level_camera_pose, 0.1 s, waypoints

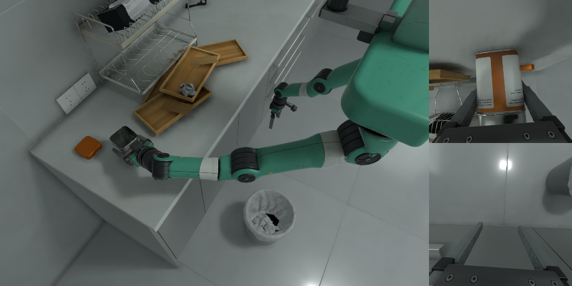R 298 1237 959, 0 100 0, -55 0 -83, 80. L -335 802 537, -68 40 61, -67 0 -75, 73. Base. Camera 1672, -2 83 55, 100 3 0
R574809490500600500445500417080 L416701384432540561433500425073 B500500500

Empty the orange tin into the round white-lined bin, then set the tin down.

L416701384432540561433499425064
